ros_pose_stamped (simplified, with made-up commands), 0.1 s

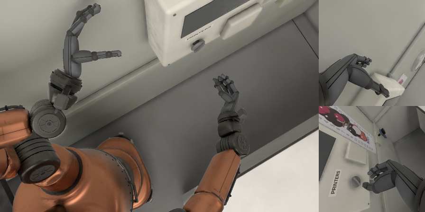R 614 160 1393, -11 99 -1, 80 8 -60, 22, tips 12 22 105, 18 57 105, 3 57 106, -10 57 102. L 358 303 1726, 100 0 8, 1 -98 -20, 81, tips 13 10 103, 18 -89 104, 3 -89 105, -11 -90 102. Camera 356 49 2292, 6 13 -99, 90 -43 0
right_pose: {position: {x: 0.6141, y: 0.1595, z: 1.3930}, orientation: {x: -0.618, y: -0.354, z: -0.278, w: 0.645}}
right_gripper: {position: 0.0223}
right_thumb: {thumb_x: 0.0123, thumb_y: 0.0222, thumb_z: 0.1045}
right_index: {index_x: 0.0177, index_y: 0.0571, index_z: 0.1055}
right_middle: {middle_x: 0.0034, middle_y: 0.0571, middle_z: 0.1056}
right_ring: {ring_x: -0.0105, ring_y: 0.0574, ring_z: 0.1024}
left_pose: {position: {x: 0.3577, y: 0.3034, z: 1.7265}, orientation: {x: -0.676, y: 0.071, z: -0.730, w: 0.074}}
left_gripper: {position: 0.0806}
left_thumb: {thumb_x: 0.0126, thumb_y: 0.0103, thumb_z: 0.1033}
left_index: {index_x: 0.0178, index_y: -0.0890, index_z: 0.1043}
left_middle: {middle_x: 0.0034, middle_y: -0.0895, middle_z: 0.1053}
left_ring: {ring_x: -0.0106, ring_y: -0.0901, ring_z: 0.1021}

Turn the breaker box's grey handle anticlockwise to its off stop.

right_pose: {position: {x: 0.6234, y: 0.1899, z: 1.3687}, orientation: {x: -0.627, y: -0.336, z: -0.271, w: 0.649}}
right_gripper: {position: 0.0225}
right_thumb: {thumb_x: 0.0122, thumb_y: 0.0218, thumb_z: 0.1046}
right_index: {index_x: 0.0177, index_y: 0.0573, index_z: 0.1059}
right_middle: {middle_x: 0.0034, middle_y: 0.0570, middle_z: 0.1056}
right_ring: {ring_x: -0.0105, ring_y: 0.0573, ring_z: 0.1024}
left_pose: {position: {x: 0.3575, y: 0.3031, z: 1.7266}, orientation: {x: -0.676, y: 0.071, z: -0.730, w: 0.074}}
